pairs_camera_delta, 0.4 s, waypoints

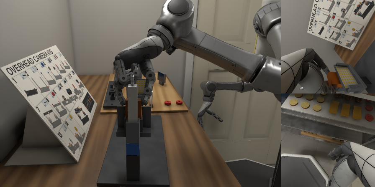R 426 191 1339, 52 85 -7, -81 52 28, 104, tips 9 -10 133, 25 112 135, 7 113 135, -11 113 131. L -20 13 505, -1 96 -28, 100 1 0, 19, tips 14 -24 134, 17 -70 135, 7 -49 67, -11 -47 60. Base. Camera 1177, 0 -94 -33

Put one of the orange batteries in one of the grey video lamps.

R: thumb thumb_x=+0 thumb_y=+0 thumb_z=+0 index index_x=+0 index_y=+0 index_z=+0 ring ring_x=+0 ring_y=+0 ring_z=+0 | L: position x=+1 y=+17 z=+5 rotation rx=+0.2 ry=-0.2 rz=+0.6 grip=-15 thumb thumb_x=+2 thumb_y=-21 thumb_z=-5 index index_x=+3 index_y=+22 index_z=-7 middle middle_x=+0 middle_y=+0 middle_z=+0 ring ring_x=+0 ring_y=+1 ring_z=+0 | base forward=+0 left=+0 turn_left=+0.0
